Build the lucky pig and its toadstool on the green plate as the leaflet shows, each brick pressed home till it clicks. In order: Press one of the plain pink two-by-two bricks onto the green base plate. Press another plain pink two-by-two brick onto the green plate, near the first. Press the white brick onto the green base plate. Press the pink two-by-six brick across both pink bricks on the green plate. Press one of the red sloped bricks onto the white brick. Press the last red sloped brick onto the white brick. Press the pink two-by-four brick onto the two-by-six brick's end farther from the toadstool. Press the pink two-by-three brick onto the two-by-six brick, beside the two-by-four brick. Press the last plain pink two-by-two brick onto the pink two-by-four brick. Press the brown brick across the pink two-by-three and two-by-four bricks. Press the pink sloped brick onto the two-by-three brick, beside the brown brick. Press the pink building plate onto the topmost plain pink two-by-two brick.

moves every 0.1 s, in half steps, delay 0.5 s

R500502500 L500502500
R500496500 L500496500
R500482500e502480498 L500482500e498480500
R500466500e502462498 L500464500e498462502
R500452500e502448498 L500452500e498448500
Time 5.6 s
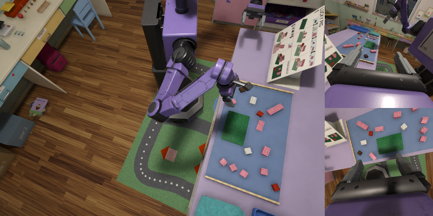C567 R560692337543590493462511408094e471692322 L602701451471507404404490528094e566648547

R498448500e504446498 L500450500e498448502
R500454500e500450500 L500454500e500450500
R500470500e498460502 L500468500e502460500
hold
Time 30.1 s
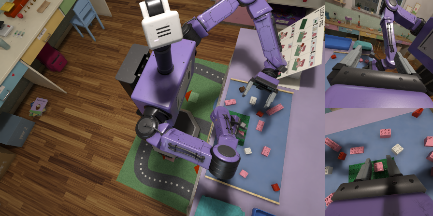C567 R582748305569567471461500408043e530656261 L579689328446507416416490553094e571636430

R426528398498538500500
R432546408500534502500
R453556435500522502500
R475552465500512500500
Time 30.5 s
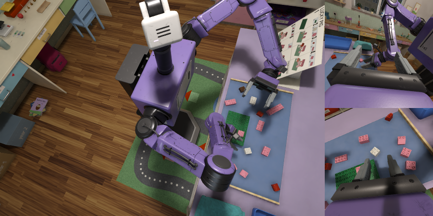C567 R569746287561567458443501418048e524651253 L579689328446507416416490553094e571636430

R490534488
R496516498498502500500
hold
hold
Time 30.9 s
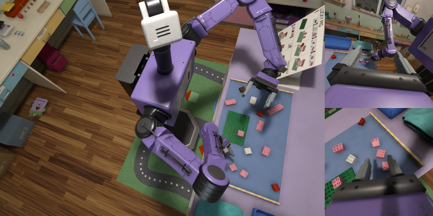C567 R556751269550567445426500433048e518651245 L579689328446507416416490553094e571636430

hold
R500520500
R500538500
R500542500
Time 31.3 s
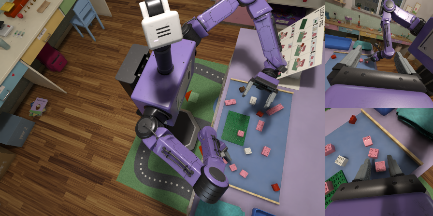C567 R554756267548567444424500435048e518656244 L579689328446507416416490553094e571636430

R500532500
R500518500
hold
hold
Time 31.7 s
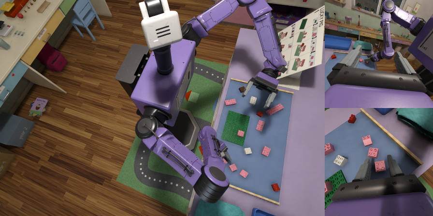C567 R554758267548567443424500435048e519656245 L579689328446507416416490553094e571636430

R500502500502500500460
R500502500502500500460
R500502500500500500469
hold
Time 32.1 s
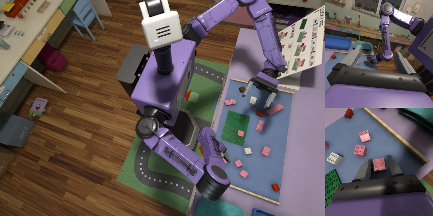C567 R554762267548567443424500435048e521661246 L579689328446507416416490553094e571636430

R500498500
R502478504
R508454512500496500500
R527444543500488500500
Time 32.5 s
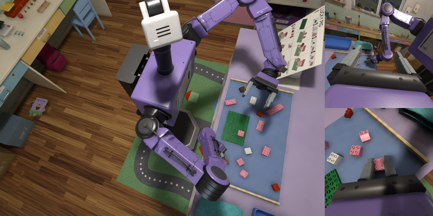C567 R554763267548567444424500435030e520661245 L579689328446507416416490553094e571636430

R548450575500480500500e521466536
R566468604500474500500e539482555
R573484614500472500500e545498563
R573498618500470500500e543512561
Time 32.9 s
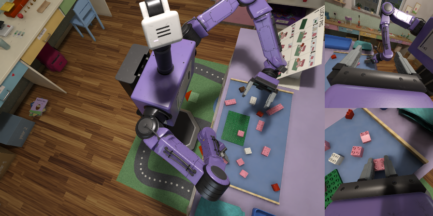C567 R554760267548567444424500435030e520660245 L579689328446507416416490553094e571636430

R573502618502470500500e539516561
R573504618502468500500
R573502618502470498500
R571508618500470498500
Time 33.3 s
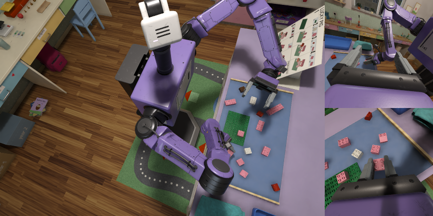C567 R563752281555567450433500426030e523654250 L579689328446507416416490553094e571636430

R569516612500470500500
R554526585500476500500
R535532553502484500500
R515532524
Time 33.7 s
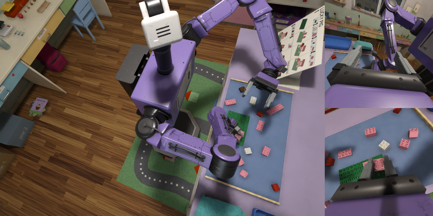C567 R577752302563567461448499415030e531657262 L579689328446507416416490553094e571636430

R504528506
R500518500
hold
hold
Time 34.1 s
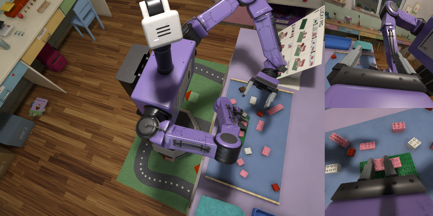C567 R588754321568567471462499408030e536663273 L579689328446507416416490553094e571636430

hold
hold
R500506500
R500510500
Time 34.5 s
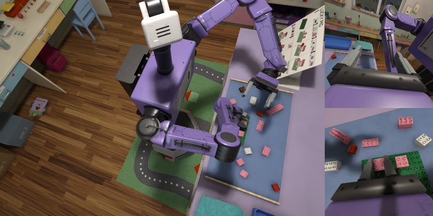C567 R589758322569567473464500407030e536667275 L579689328446507416416490553094e571636430

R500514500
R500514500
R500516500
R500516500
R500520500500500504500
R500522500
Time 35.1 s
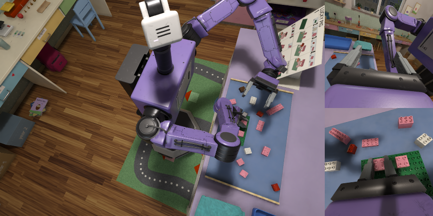C567 R590759322569567473464500407030e536668275 L579689328446507416416490553094e571636430

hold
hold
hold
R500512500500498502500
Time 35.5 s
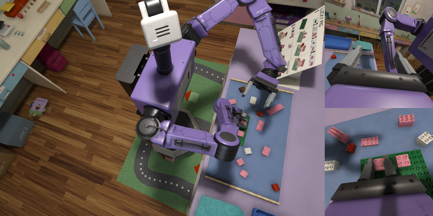C567 R590761322570567473464500407030e537669276 L579689328446507416416490553094e571636430

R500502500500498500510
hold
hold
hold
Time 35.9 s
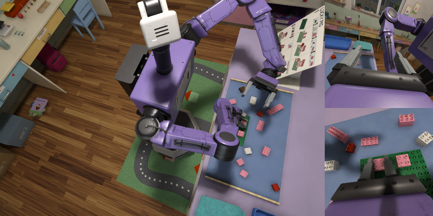C567 R590761322569567473464500407030e537670276 L578689328446507416416490553094e571636430

R498496498
R500478498
R500450498
R498416496e490428480
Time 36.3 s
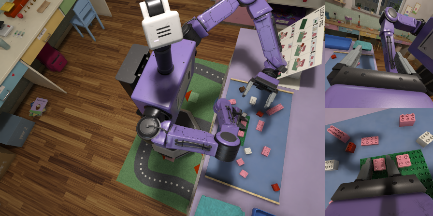C567 R590761323569567473465500407040e537670276 L579689328446507416416490553094e571636430

R494394490
R487384476500498500500
R475392457500496500500 L498504498
R464416431500492500500 L502518484506494498500
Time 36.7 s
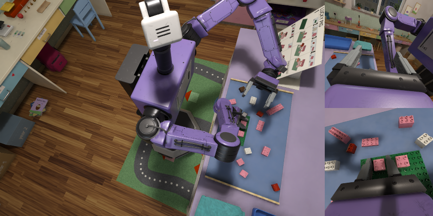C567 R590759322569567473465500406040e537669275 L579689328446507416416490553094e571636430

R452444409500490502500 L505536468512488496485
R444472395500488502500 L507558450520480492500
R443490389500488502500 L509574436526476491484
R449502385500488502500 L512584430530472489500
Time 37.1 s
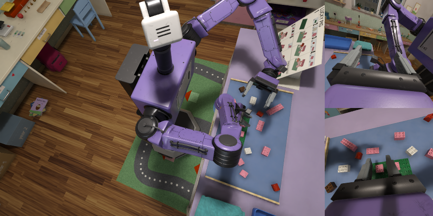C567 R588740320570567474465500406040e534655270 L579689328446507416416490553094e571636430

R459504383500486502500e378494399 L514586428530470489485
R473504379500486502500 L514588428530470489500
R481502380500488502500 L514586428530470489500
R479502377500488504500 L514588428532470489500e508508426
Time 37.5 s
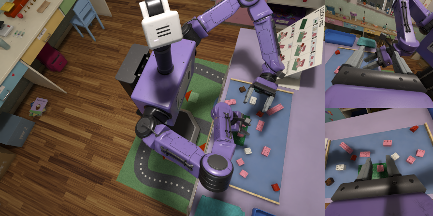C567 R579729303571567479472500404040e522644253 L580696322453515413412489545065e572635427

R471502377500488504500 L514586428532470489500e508518424
R457502379500490502500 L516586428530470489500e510530428
R447502387500492502500 L516584430528470489500
R448504415500492500500e348570493 L509574444524476491500
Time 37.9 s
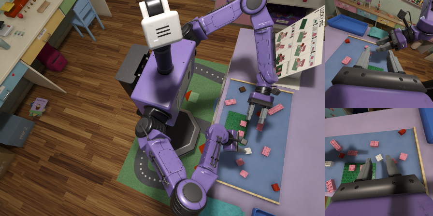C567 R572729282572568486480500402040e500643234 L583711309470534411404488527048e574635415

R457504445502492500500e396540506 L501560458520484494500e530602511
R467504461500494500500e460456517 L507550470516486494500e531618531
R469500459e511374532 L517544476514486494500e522608520
R463504457498498502500e537344547 L520546478510486494500e508580496
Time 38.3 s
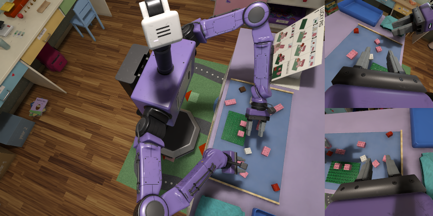C567 R566729259571570491488499401040e472648223 L585726295489552416401491507048e576639402

R455506459500496502500e543360555 L511552476508488496500
R447512463500494502500e539390553 L503556478508490496500
R445512463500494504500e531418549 L503558478508492496500
R451518471502494504500e519448534 L502558484506492498500
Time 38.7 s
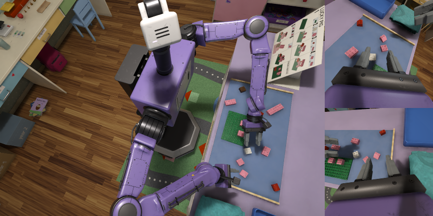C567 R559729248572569495493500400040e451654223 L585737287500563423400496496048e581655400

R460524481e506482514 L504556490504494498500
R472528491e496502498 L502546496
R484518496500498500500e496506496
R494510498e498502498
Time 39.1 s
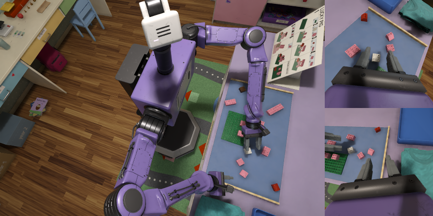C567 R552730242572569496495499400040e457630231 L588745284507567426401498489048e582668397

L500502500
hold
hold
hold
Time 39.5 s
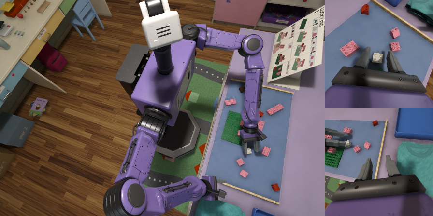C567 R543734238571571499498500400040e459625235 L588756281511569429401500485048e581676393

hold
L500504500
hold
hold
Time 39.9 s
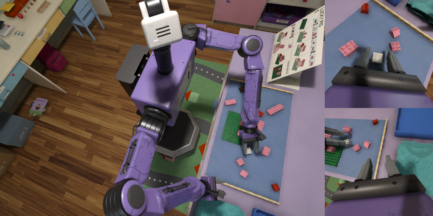C567 R543735238571571499499500400040e459626234 L588756281511569429401500485048e580677393

hold
L500520500
L498536498500502500500
L498540498
L498530500
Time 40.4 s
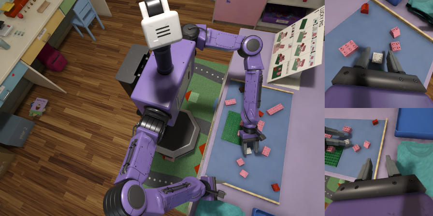C567 R543735237571571499499500400040e459626234 L588756281511569429401500485048e580677393

L500518500
hold
hold
L500502500500500500460
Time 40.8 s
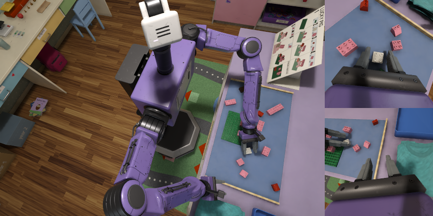C567 R543735238571571499499500400040e459626234 L588760281510569429401500486048e580679392

L500502500500500500460
L500500500500500500469
hold
L500496500
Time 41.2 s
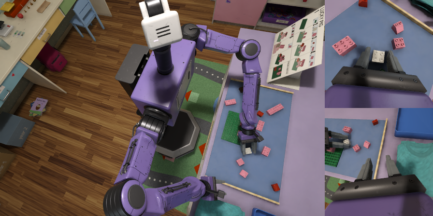C567 R543735237571571499499500400040e459626234 L588763281510569429401500486048e579681392

L500478504500498500500
L498456510500494500500
L493446532502482500500
L489450558502468500500
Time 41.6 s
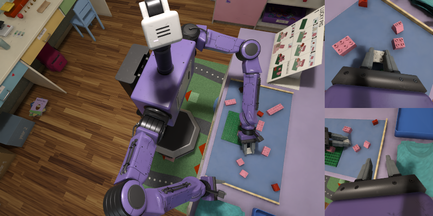C567 R543735237571571499499500400040e459626234 L588763281510569429401500486030e579681392

L486468574500458500500
L486484580498454500500
L486498580498454500500
L486502580500454500500
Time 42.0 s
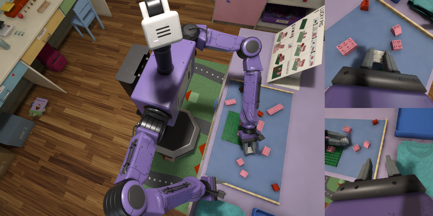C567 R543735237571571499499500400040e459626234 L588758282512569429401500484030e580679393

L484504580500454500500
L484504582500454500500
L484504582500454500500
L484504582502454500500
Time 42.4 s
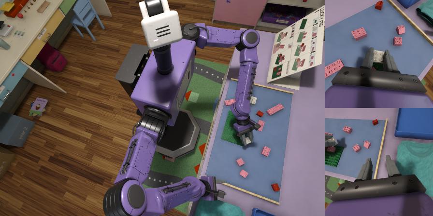C567 R543735238571571499499500400040e459626234 L586752293527570433407500463030e581681407

L482506582502454500500
L482508582502454500500
L482512584502452500500
L484518582502454500500
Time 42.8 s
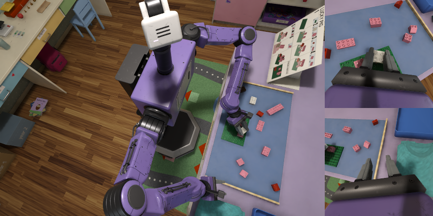C567 R543735237571571499499500400040e459626234 L583751310546569445424499436030e580684415

L487528564502464500500
L491536542502476500500
R500502500 L495536522
L500530508
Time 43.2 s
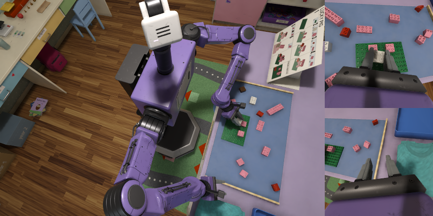C567 R543735237571571499499500400040e459626234 L580752324560569460445499417030e580685418

L500520502
L498510500500500500500
hold
hold
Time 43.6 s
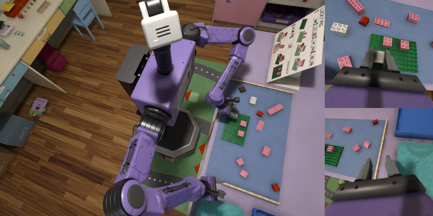C567 R543735238571571499499500400040e459626234 L578756335567570474463500407030e580686417

hold
L502504500
L502506500500502500500
L502508500
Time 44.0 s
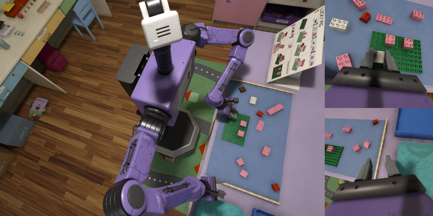C567 R543735238571571499499500400040e459626234 L578759336567570474464500407030e579688416

L502508500
L502510500
L500512500
L500514500
L500516500
L500520500502500502500
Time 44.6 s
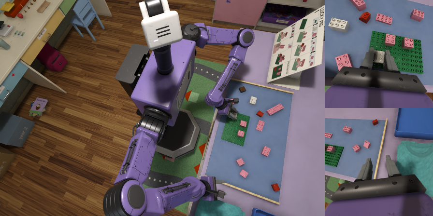C567 R543735238571571499499500400040e459626234 L578759336567570474464500407030e579688417

L500522500502500504500
L500520500
hold
hold
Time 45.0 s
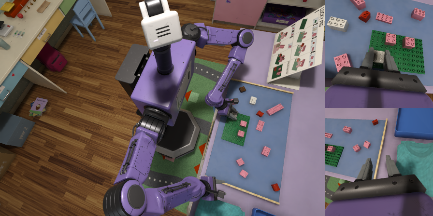C567 R543734238571571499499500400040e459626234 L578761335567569474463500407030e579689417

L500510500500500502500
L500504500500500500518
L500502500
hold
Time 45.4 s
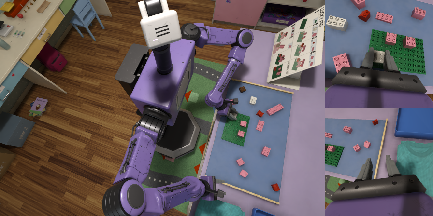C567 R543734238571571499499500400040e459626234 L578761335567569474463500407030e579689416

L500502500
L500498500
L500478500
L506454502500498500500
L528440505500490500500
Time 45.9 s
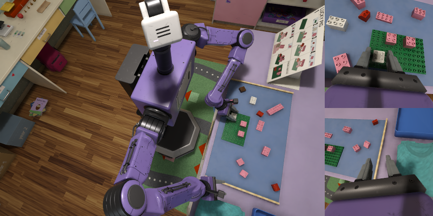C567 R543735237571571499499500400040e459626234 L578761335567569474463500407048e579689416

L558446509500478500500
L588464514500466498500
L606484518500458498500e500496502
L612498521500456498500e500502496
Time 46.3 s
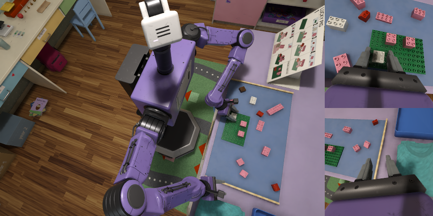C567 R543734238571571499499500400040e459626234 L578760335567569474463500407048e579689416

L614502521500456498500
L614500521500456498500
L614500519498454498500
L612502519500454498500
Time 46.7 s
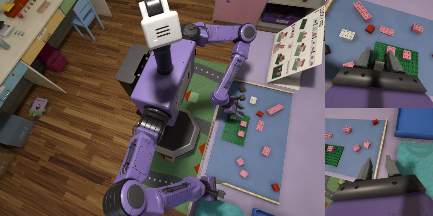C567 R543734238571571499499500400040e459626234 L587750337570569481474500403048e580683418

L612504519500456498500
L612510519500456498500
L606520518500458498500
L578534514500468498500
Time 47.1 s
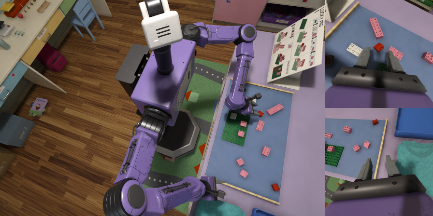C567 R543734238571571499499500400040e459626234 L607750340573568502502500400048e580683417

L548538507500480498500
L520530502
hold
hold
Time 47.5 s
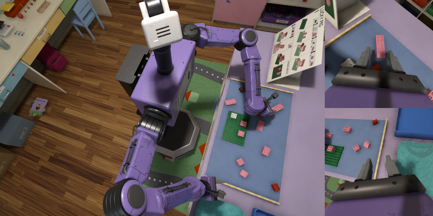C567 R543734237571571499499500400040e459625234 L628750344570568523531500405048e581684410

hold
hold
L500520502
L500536502
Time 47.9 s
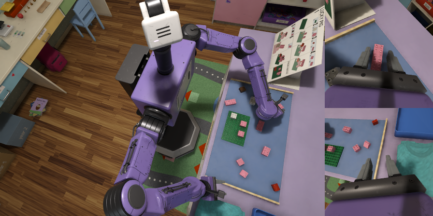C567 R543735237570571499499500400040e459626234 L639756346566567534546500411048e579689402

L500542502
L500530500
L498518500
hold
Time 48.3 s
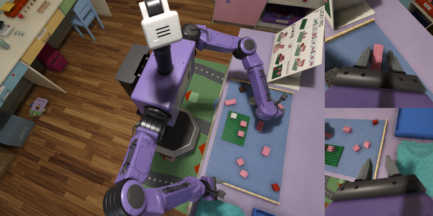C567 R543735238571571499499500400040e459626234 L639756346566567534545500411048e579689402

L500504500
L500502500500500500460
L500502500500500500460
L500502500500500500466
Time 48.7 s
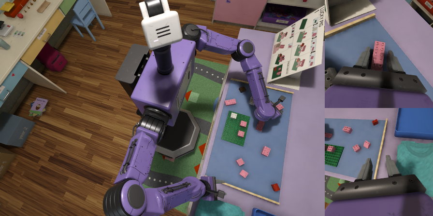C567 R543735237571571499499500400040e459626234 L639762346566567534545500411048e578692400

hold
L500498500
L500478500
L498452498500504500500
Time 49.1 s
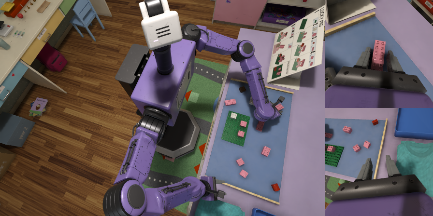C567 R543734237571571499499500400040e459626234 L639763346566567534545500411047e578693400

L492428494500514500500
L480420488500526500500e515456548
L474438483500534500500
L470466481500540500500
L468490479500542500500
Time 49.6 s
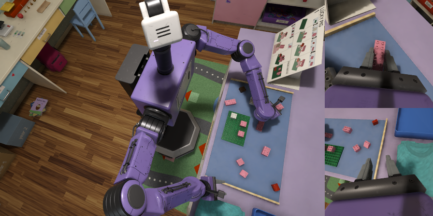C567 R543735237571571499499500400040e459626234 L639761346566567534545500411030e578692400

L467500477500544500500
L467504477500544500500
L466504479500544500500
L466504479500544500500
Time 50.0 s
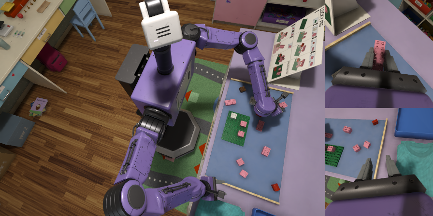C567 R543735237571571499499500400040e459626234 L636748344570567524533500405030e581685408

L466502479500544500500
L467502477500546500500
L467502477500546500500
L465502477500544500500
